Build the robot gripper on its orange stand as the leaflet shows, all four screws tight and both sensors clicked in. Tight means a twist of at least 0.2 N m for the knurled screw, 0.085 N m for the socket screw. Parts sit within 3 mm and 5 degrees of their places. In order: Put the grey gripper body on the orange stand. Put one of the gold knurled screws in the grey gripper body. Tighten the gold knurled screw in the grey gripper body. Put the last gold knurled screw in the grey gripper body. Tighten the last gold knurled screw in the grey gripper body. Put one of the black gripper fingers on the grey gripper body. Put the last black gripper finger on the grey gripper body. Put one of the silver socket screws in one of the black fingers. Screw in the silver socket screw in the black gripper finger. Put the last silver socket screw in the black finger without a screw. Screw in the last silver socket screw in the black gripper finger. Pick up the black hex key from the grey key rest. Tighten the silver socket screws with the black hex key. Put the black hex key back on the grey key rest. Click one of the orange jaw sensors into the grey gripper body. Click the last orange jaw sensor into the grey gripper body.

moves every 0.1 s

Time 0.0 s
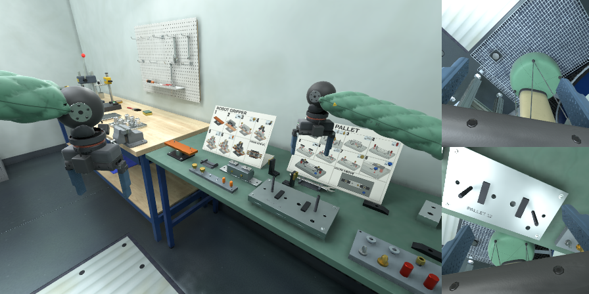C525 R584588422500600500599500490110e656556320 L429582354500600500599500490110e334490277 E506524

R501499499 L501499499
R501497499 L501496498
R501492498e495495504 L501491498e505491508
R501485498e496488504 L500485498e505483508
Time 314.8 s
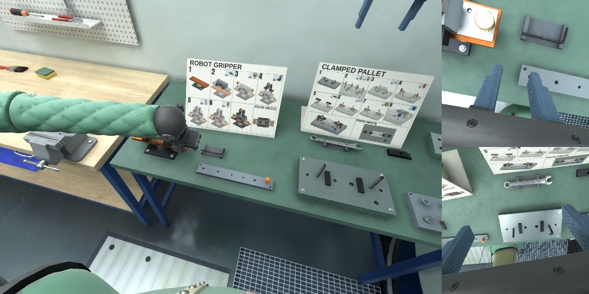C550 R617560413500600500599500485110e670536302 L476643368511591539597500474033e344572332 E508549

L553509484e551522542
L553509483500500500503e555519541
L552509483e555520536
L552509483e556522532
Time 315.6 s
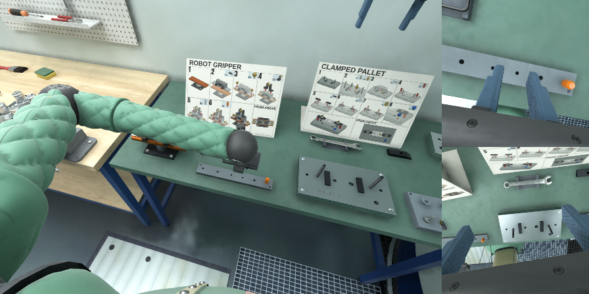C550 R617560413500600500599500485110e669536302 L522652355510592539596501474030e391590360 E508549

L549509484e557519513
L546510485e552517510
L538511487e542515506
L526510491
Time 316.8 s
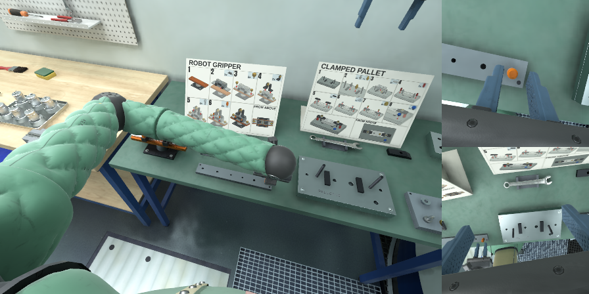C550 R616560413500600500599500485110e669535302 L543658348511591539596500473030e418599365 E508549

L497499499
hold
hold
hold
hold
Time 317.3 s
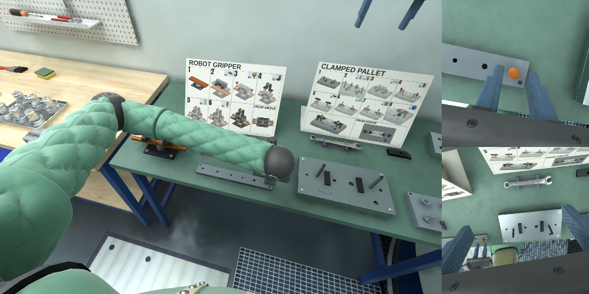C550 R616560413500600500599500485110e669535302 L543658348511591539596500473030e418599365 E508549

L499509499
L499519499
L499519499e500510496
L499512499e501505498
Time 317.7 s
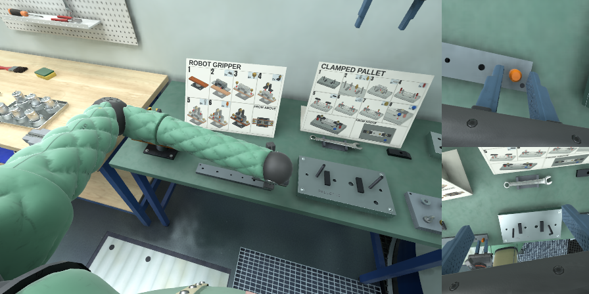C550 R616560413500600500599500485110e669535302 L543665348511591539596500473030e418602363 E508549

L499506498e501502499
hold
hold
L499498499501500500470
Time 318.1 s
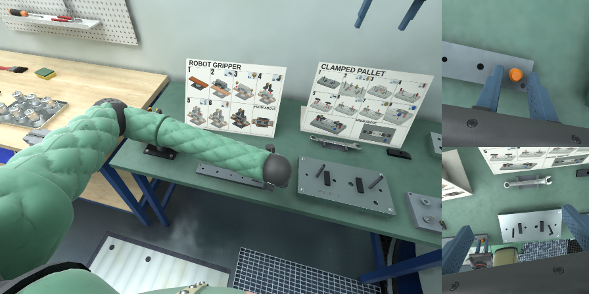C550 R616560413500600500599500485110e669536302 L543667348511591539596500473030e418603363 E508549

hold
L499499499500500499500
hold
hold
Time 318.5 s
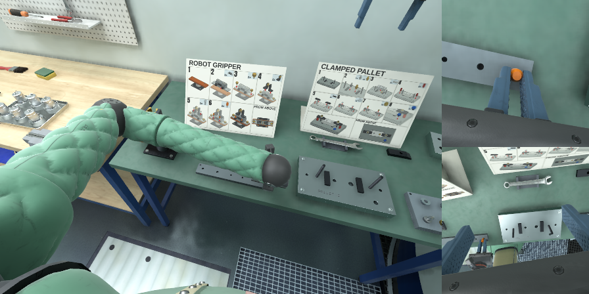C550 R616560413500600500599500485110e669536302 L543667348511591539596499473014e417603363 E508549

hold
L498490500
L494480501500500501500
L483474503
L471475506e473481501
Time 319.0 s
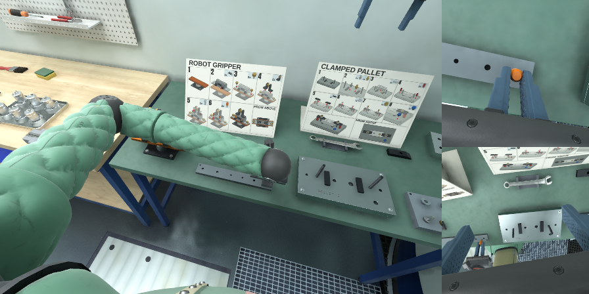C550 R616560413500600500599500485110e668536302 L540660349511591539596500473014e414600364 E508549

L458478510e457477498
L450482513e448481491
L446484515e442481486
L447486516e444480483
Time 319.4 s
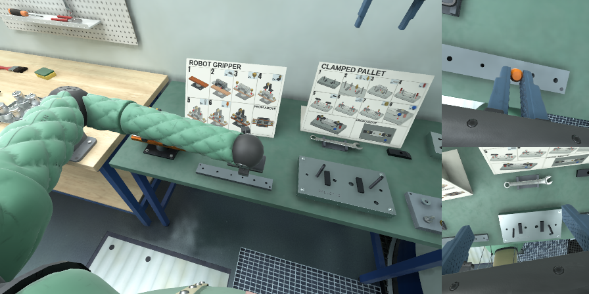C550 R616560413500600500599500485110e669535302 L520652355511591540596500473014e392590360 E508549

L448487517e444480480
L448488517e445479477
L446488517e445478473
L447488517e448480470
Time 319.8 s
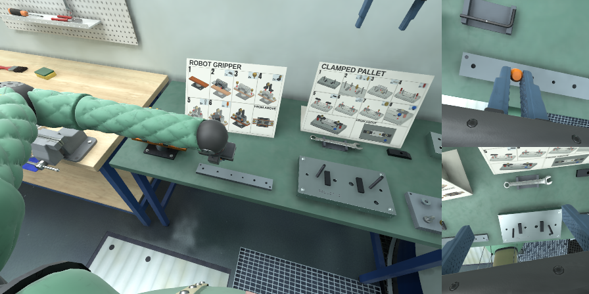C550 R617560413500600500599500485110e669536302 L498647362511591539596500473014e367581350 E508549

L447487517e450481467
L446487518e452479465
L446488518e457479464
L447488518e459482462
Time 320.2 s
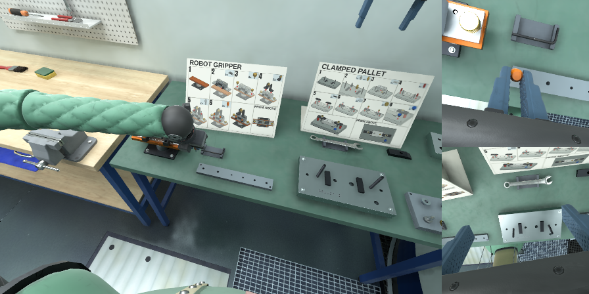C550 R617560413500600500599500485110e670536302 L475642371511591539596500473014e346572334 E508549

L448490519e463484462
L449492520e468485464
L455496519
L462501518
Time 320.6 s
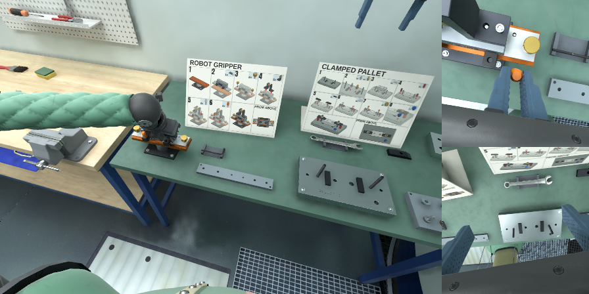C550 R617560414500600500599500485110e670536302 L454639379511591539596500473014e331565317 E508549

L477506513
L489509508
L497507503
hold
